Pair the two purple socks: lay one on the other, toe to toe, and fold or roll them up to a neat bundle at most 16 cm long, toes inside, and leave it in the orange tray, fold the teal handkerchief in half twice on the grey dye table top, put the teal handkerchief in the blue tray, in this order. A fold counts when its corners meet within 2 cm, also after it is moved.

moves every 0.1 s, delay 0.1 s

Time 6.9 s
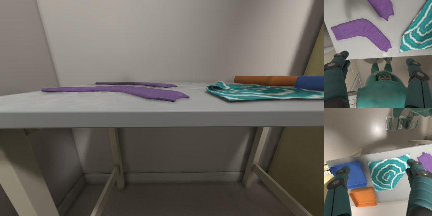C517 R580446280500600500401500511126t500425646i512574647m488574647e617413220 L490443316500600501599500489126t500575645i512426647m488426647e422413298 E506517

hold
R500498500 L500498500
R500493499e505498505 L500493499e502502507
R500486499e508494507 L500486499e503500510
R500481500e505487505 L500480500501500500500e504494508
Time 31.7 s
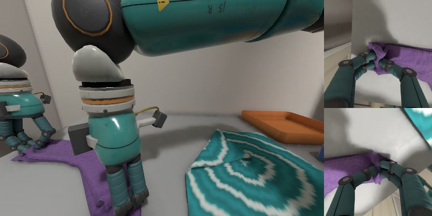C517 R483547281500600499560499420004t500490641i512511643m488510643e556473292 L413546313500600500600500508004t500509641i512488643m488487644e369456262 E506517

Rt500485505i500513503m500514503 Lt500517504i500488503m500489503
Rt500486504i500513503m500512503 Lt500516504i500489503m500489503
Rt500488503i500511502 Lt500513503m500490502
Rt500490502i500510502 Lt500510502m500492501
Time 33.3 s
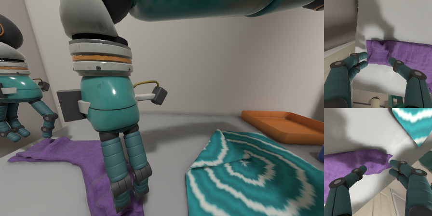C517 R483537282500600499560499420051t500465646i512534647m488533646e556467293 L414536314500600500600500508047t500533645i512469647m488468647e368453260 E506517

hold
R499499500 L501499501
hold
L500500500
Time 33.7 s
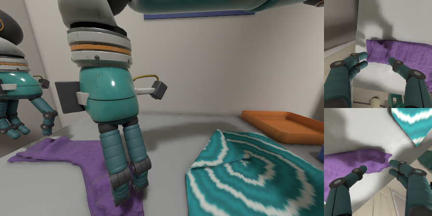C517 R483535281500600499559499420051t500466646i512533647m488533646e556465292 L415535314500600500600500508046t500532646i512469647m488469647e368452260 E506517

L500501500
R499505500 L500505500
R498511501 L501510500
R497518501501499500500 L501517500
R497523501 L501520500
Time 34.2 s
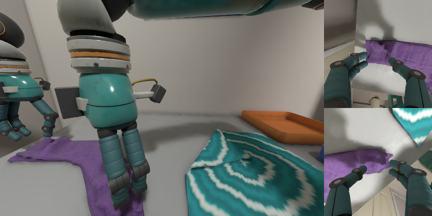C517 R482538282500600499560500420051t500466646i512533647m488533646e555468293 L415538314500600500600500508046t500532646i512469647m488469647e369454261 E506517

R497520501 L501518500
R497514501 L501513501501500500500
R499508501 L501508500
R500504500 L500504500
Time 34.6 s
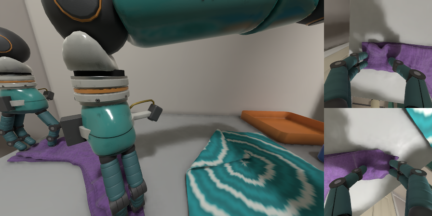C517 R481545282500600500560500420051t500466646i512533647m488533646e554471292 L416544314500600500600500508046t500532646i512469647m488469647e369456263 E506517

R500503500 L500502500
R500503500t500505500i500495500m500496501 L500503500t500495500i500504500m500504500
R500503500 L500503500i500505500m500505500
R500503500t500505500i500495500m500495500 L499503500t500494500i500505500m500505500
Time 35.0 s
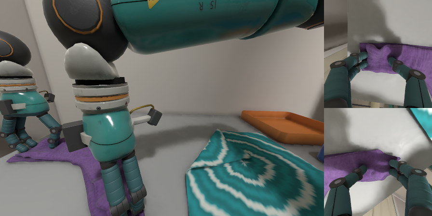C517 R481547282500600500561500421049t500467646i512533647m488533646e553473293 L415546314500600500600500508045t500531646i512469647m488469647e369457263 E506517

Rt500506500i500495500m500495500 L499503500t500494500i500505500m500505500
R500503500i500495500m500495500 Lt500494500i500505500m500505500
Rt500506500i500495500m500495500 Lt500494500i500505500m500505500
Rt500506500i500495500m500495500 Lt500494500i500505500m500505500
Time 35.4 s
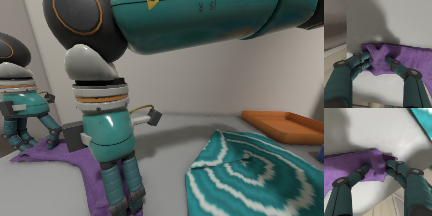C517 R480547283500600500561500421038t500472646i512527647m488527647e553473293 L415546314501600501600499508032t500525646i512476646m488475647e369457263 E506517

Rt500506500i500495500m500495500 Lt500494500i500505500m500505500
Rt500506500i500495500m500495500 L499503499t500494500i500505500m500505500
Rt500506500i500495500m500495500 Lt500494500i500505500m500505500
Rt500506499i500495500m500495500 Lt500499500i500505500m500505500
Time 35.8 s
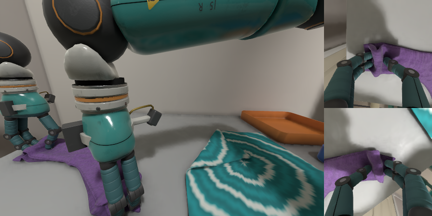C517 R480547283500600501561501421027t500478646i512521647m488521647e553473293 L416546314501600501600499508020t500519646i512482647m488482647e369457263 E506517

Rt500502499i500495500m500495500 L498502500i500505500m500505500
R501502499i500495500m500495500 Li500505500m500505500
Ri500495500m500495500 Li500505500m500505500
R501503500i500495500m500495500 Li500505500m500505500
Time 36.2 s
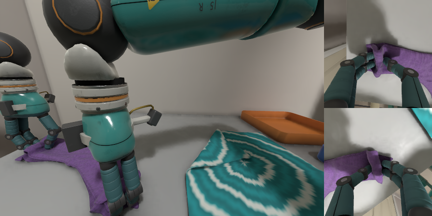C517 R480547283500600501561501421020t500479646i512516646m488516647e553473293 L415546314501600501600499508016t500519646i512486647m488486647e369457263 E506517

Rt500501500i500495500m500495500 Li500506500m500506500
Ri500495500m500495500 Li500506500m500506500
Ri500495500m500495500 Li500506499m500506499
Ri500495500m500494500 L499503500i500507499m500507499
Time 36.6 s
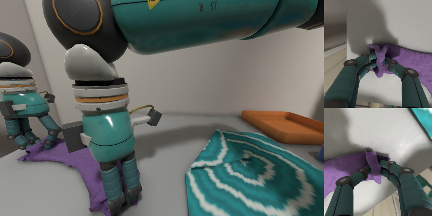C517 R480547283500600501561501421015t500479646i512511646m488510647e553473293 L415546314501600501600499508011t500520646i512491647m488492647e369457263 E506517

Ri500495500m500494500 Li500507499m500506499
Ri500495500m500494500 Li500504499m500504499
Ri500495500m500494499 Lt500491497i500506497m500505497
Rt500501500i500495500 Lt500485495i500510495m500510495
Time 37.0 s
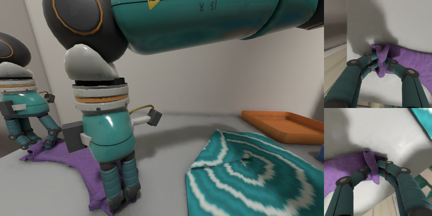C517 R480547283500600501561501421010t500478646i512505647m488505647e553473293 L415546314501600501600499508008t500521646i512495648m488496647e369457263 E506517

Rt500504499i500498499m500496498 L500502500t500481492i500513493m500513493
Rt500511497i500494497m500492496 Lm500512494
Rt500517494i500490495m500488494 L499502500
Rt500517494i500490495m500488494 Lt500483493
Rt500516494m500488494 L499503499
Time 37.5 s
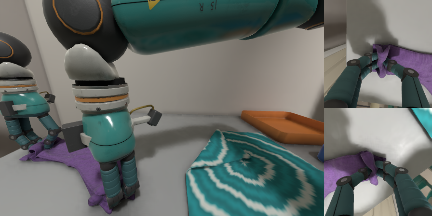C517 R481547282500600501560501420003t500481645i512500645m488501646e554472292 L416546314501600500600499507004t500518645i512497646m488497646e369457263 E506517

hold
hold
L499502500
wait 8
R498497501500498499500 L499502499500500498500
R493489504500495499500 L498502499500500495500
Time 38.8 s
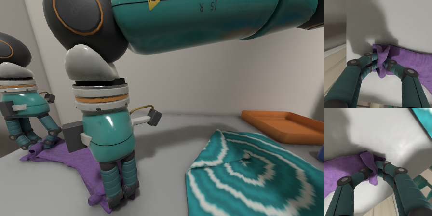C517 R480547283500600501561501421002t500481645i512500645m488501646e553473293 L415546314501600501600499508004t500518645i512497646m488497646e369457263 E506517

R487477509499491500500 L498501499500500490500
R482468512499487500500i500491495 L498500499500500486500
R478470515500485501500 L498499500501500484500
R476477516501484503500 L498498500502500482500
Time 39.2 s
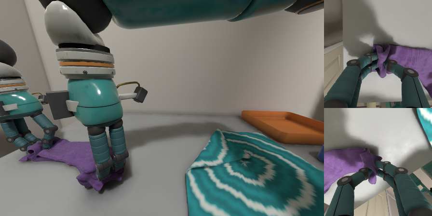C517 R475536286500600500572500431002t500482645i512500645m488501646e550467292 L416546314518598501598482507004t500518645i512497646m488497646e367456259 E506517

R475484517501483505500 L498498500502500482500
R475488517501483506500 L498498500501500483500
R475491518501483506500t500515494 L499499501501500486500
R475493517501483505500 L499499501501499489500
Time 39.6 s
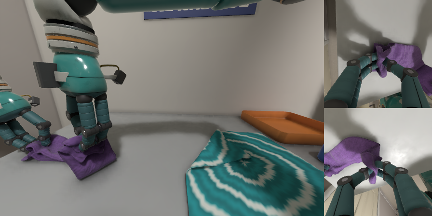C517 R464530294493600500587506451002t500482645i512500645m488501646e543465291 L415545314542591502590458507003t500517645i512497646m488497646e365455253 E506517

R476497517502483505500 L499499500501500494500
R476501516503483505500
R477505516503483505500 L501500500500500499500
R477507516503483505500
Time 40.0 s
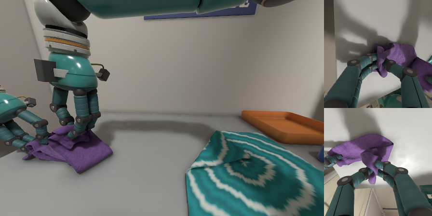C517 R453529301486599500596514475002t500482645i512500645m488501646e536466290 L415545314549587504587451506000t500515644i512498645m488498646e364455252 E506517

R477507516503483505500 L500501500
R478508516503484505500
R480512515503487504500
R481516514502490504500
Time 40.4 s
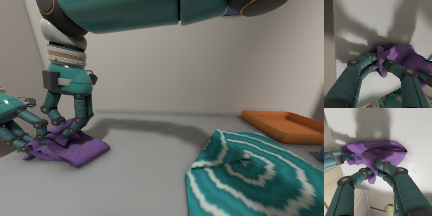C517 R443532308479598499598521499001t500482645i512500645m488501646e528470287 L415545314549587504587451507000t500515644i512498645m488498646e364455252 E506517

R483520511501494502500
R485522509
R489518507
R494512505
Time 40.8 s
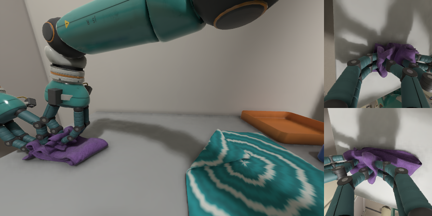C517 R436541313477597498597523507001t500482645i512500645m488501646e517476282 L415545314549587503587451507000t500515644i512498645m488498646e364455252 E506517

R498506502
hold
hold
R500500501
hold
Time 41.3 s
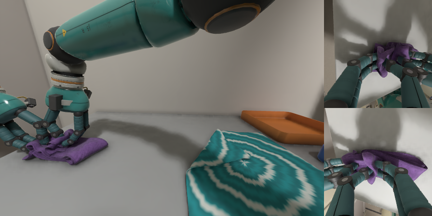C517 R435543313477597498597523507001t500482645i512500645m488501646e514478280 L415545314549587504587451507000t500515644i512498645m488498646e364455252 E506517

hold
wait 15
Rt500511496i500497498m500495497
Rt500503499i500510501m500508500
Rt500497500i500519501m500519500
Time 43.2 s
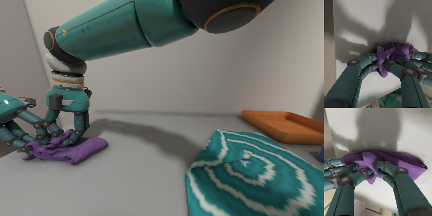C517 R435543314477597498597523507002t500482645i512502645m488501646e514478280 L415545314549587503587451507000t500515644i512498645m488498646e364455252 E506517

Rt500495501i500519501m500519501
Rt500494501i500514501m500516501
Rt500497500i500506500m500507500
Rt500499500m500502500
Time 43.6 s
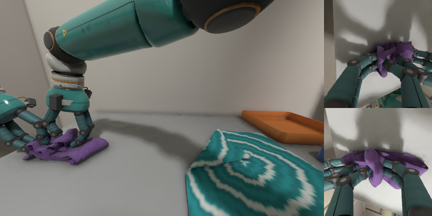C517 R435543314477597498597523507026t500478645i512521647m488521647e514478280 L415545314549587503587451507000t500515644i512498645m488498646e364455252 E506517

Rt500497500i500503500m500503500
R501495500t500487500i500512500m500511500 L500499500
R503488500t500475499i500520500m500519500 L500497500
R511479501501500499500t500473499i500525500m500524500 L502494500500500501500
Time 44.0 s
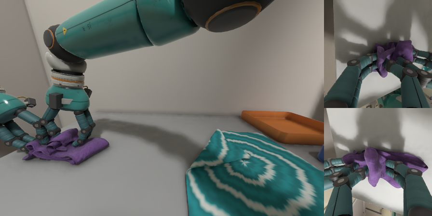C517 R435541314477597498597523507041t500470646i512528646m488528647e514477280 L415544314549587503587450507000t500515644i512498645m488498646e364455252 E506517

R520472502501499497500t500475500i500527500m500527500 L505492500500500502500
R535470505500500493500t500475500i500527500m500526500 L510488501499500505500
R547473506500500491500t500478501i500523500m500523500 L514485501499500510500
R554475507501500490500t500487501i500514500 L516484501499500515500
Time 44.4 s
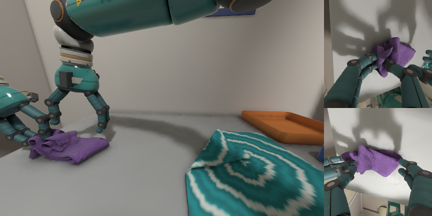C517 R447530315484599500598516507107t500436646i512561647m488560648e523470285 L418540314544590503589456507000t500515644i512498645m488498646e365454251 E506517

R557476508500500489500t500495500i500510499m500510499 L517484502498500518500
R558479507500500491500t500496499 L518485502498500520500
R559484507500500493500t500497499 L518486502498500520500
R562490506 L519490502498500520500
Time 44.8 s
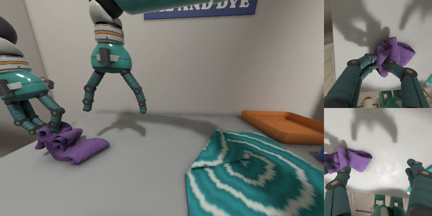C517 R475520319498600501600502508126t500425645i512574646m488574646e546460292 L425533315515599501599485508000t500514644i512498645m488498646e369454261 E506517

R563494505 L520494502498500520500e522502538
R563495505 L521498503498500520500e529502542
R563495505500500499500 L522499503499500520500t500487495
R561496505 L523502502499500519500
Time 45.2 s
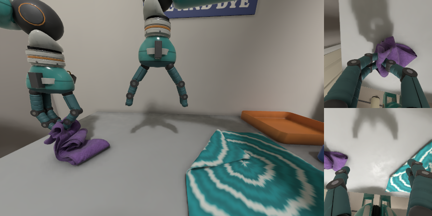C517 R499518321499600501600501508126t500425645i512574646m488574646e566459292 L433532316488599499599512508000t500514644i512498645m488498646e377455274 E506517

R556496505 L523504502498500518500
R543497503 L523508502498500515500
R529498502 L524511502499500513500
R514499501 L523513501500500510500
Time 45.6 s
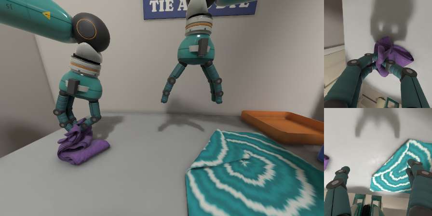C517 R520516323499600501600501508126t500425645i512574646m488574646e586459287 L442534316464593496593536508000t500514644i512498646m488498646e393459290 E506517

L521514501500500508500
L516512501499500506500
L511508501
L506505500500500501500
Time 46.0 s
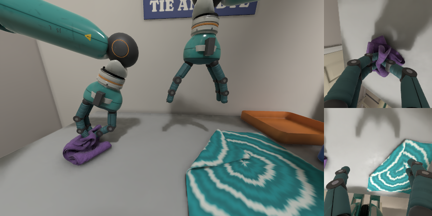C517 R523516323499600501600500508126t500425645i512574646m488574646e588458286 L450539317454588496588547507000t500514644i512498646m488498646e408464299 E506517

hold
hold
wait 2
Lt500489495i500508496m500509495
Lt500496498i500498499m500499498
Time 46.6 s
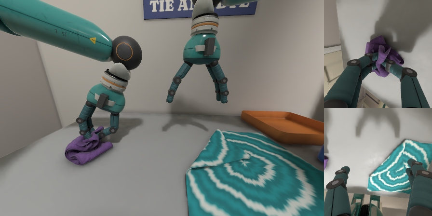C517 R523516323500600501600500508126t500425645i512574646m488574646e588458286 L451540317453588496588547507000t500514644i512498646m488498646e410465299 E506517

Lt500505501i500485501m500486501
Lt500509502i500481501m500482501
Lt500511502i500482501m500482501
Lt500506501i500490500m500486500
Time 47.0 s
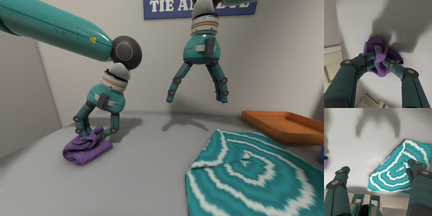C517 R523516323500600501600500508126t500425645i512574646m488574646e588458286 L451540317453588496588547507019t500519645i512484646m488484646e410465299 E506517

Li500497500m500494500
Lm500500501
L502499501t500503499i500497500m500499500
L507498501t500503500i500497500m500499500
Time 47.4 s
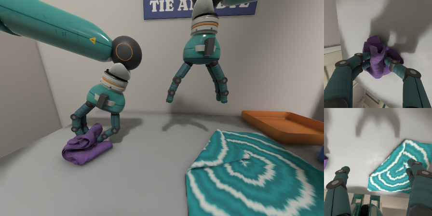C517 R523516323500600501600500508126t500425645i512574646m488574646e588458286 L451540317453588496588547507030t500524646i512478646m488476647e410465299 E506517

L515497502t500505500i500495500m500496500
L523496502i500496500m500497500
L526494502500500499500
L525491502500500496500
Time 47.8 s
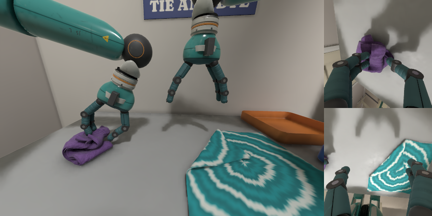C517 R523516323500600501600500508126t500425645i512574646m488574646e588458286 L459538318453588496588547507039t500528646i512473646m488473647e415465301 E506517

L520487502501500491500
L513482502502500486500e485487495
L504477501501500483500
L495475499501501482500
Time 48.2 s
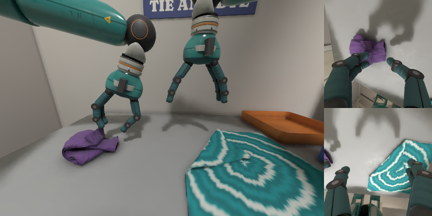C517 R523516322500600501600500507126t500425645i512574646m488574646e589458285 L467531318468595498594532507040t500529646i512472646m488472647e416462301 E506517

L486476498502501482500
L477478498501500483500
L474481498500499486500
L480486498501500491500
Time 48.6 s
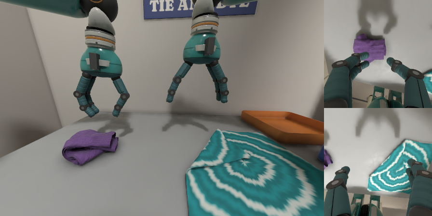C517 R523515322500600501600500507126t500425645i512574646m488574646e589458285 L460521318493600500600507507040t500529646i512472646m488472647e397457292 E506517

L488492499501500495500
hold
hold
L500500500499500500500
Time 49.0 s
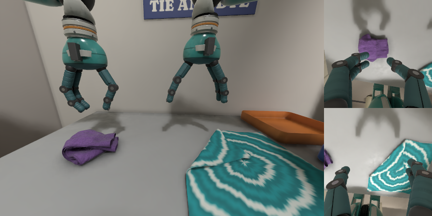C517 R523515322500600501600500507126t500425645i512574646m488574646e589458285 L456518317500600500600500507040t500529646i512472646m488472647e388455285 E506517

hold
hold
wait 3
R493500500 L492499500
R483501499 L482497499
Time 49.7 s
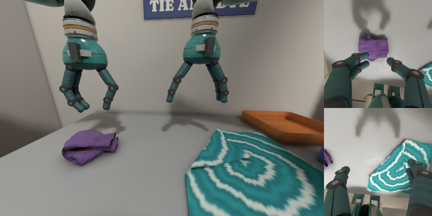C517 R523515322500600501600500507126t500425645i512574646m488574646e589458285 L456518317500600500600500507040t500529646i512472646m488472647e388455285 E506517

R470501498 L468495497
R459501497 L456493496
R452501496 L449492495
R450501495 L447492495
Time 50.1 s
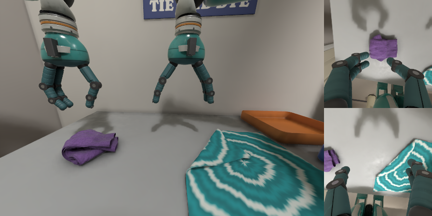C517 R511516322500600501600500507126t500425645i512574646m488574646e579458289 L443516316500600500600500507040t500529646i512472646m488472647e379453276 E506517

R449502495 L448492495
R449503496499502501500 L450492496
R449505496499504503500 L456494497
R448506496499507504500 L463496497
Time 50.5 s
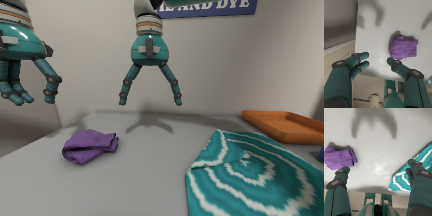C517 R489517320500600500600500506126t500425645i512574646m488574646e559459292 L421512315500600500600500507040t500529646i512472646m488472647e369450260 E506517

R448508496499509505500 L468497497
R447508496499510506500 L470498497
R449508496499510506500 L472498498
R453508496499510506500 L475498498
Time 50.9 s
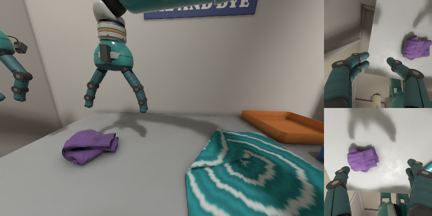C517 R466520318493600498600507494126t500425645i512574646m488574646e539462291 L405511313500600500600500507040t500529646i512472646m488472647e366447250 E506517

R464507497500508504500 L481499498
R477504499500505503500 L488500499
R490501500 L495500500
hold
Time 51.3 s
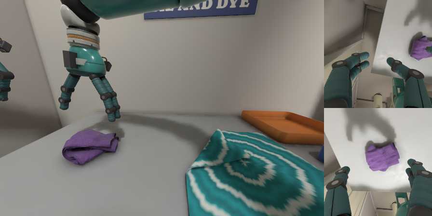C517 R450523317487599499597513482126t500425645i512574646m488574646e526465286 L397511313500600500600500507040t500529646i512472646m488472647e365446245 E506517

R500500500
hold
R500501500
R500506499500500498500
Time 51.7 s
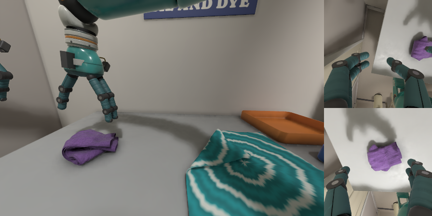C517 R449523317486599499597514482126t500425645i512574646m488574646e525465286 L397510313500600500600500507040t500529646i512472646m488472647e364446245 E506517

R501513497500500496500 L500500500
R500522495501500494500
R500529494501500493500
R500531496500500495500
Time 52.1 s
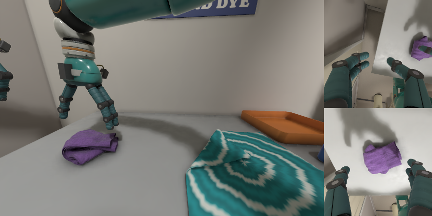C517 R449530315493600499598507482126t500425645i512574646m488574646e522467285 L397510313500600500600500507040t500529646i512472646m488472647e364446245 E506517

R500530498500500497500
R501527499
R500524500
R500518500
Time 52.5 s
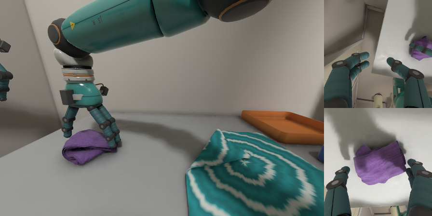C517 R450542314497600499598503482126t500425645i512574646m488574646e519474283 L397510313500600500600500507040t500529646i512472646m488472647e364446245 E506517

R500512500
R500505501
R500502500
hold
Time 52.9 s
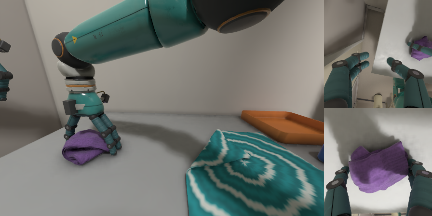C517 R449547314497600499598503482126t500425645i512574646m488574646e518477282 L397510313500600500600500507040t500529646i512472646m488472647e364446245 E506517

hold
Rt500505500i500495500m500495500
Rt500513500i500487500m500488500
Rt500512500i500488500m500488500
Rt500510500i500488500m500489500
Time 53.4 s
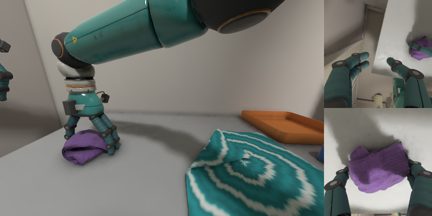C517 R449547314497600499598503482114t500434646i512565647m488565647e518477282 L397510313500600500600500507040t500529646i512472646m488472647e364446245 E506517

Rt500507500i500488500m500489500
Rt500505500i500488500m500489500
Rt500505500i500488500m500489500
Rt500506500i500488500m500489500
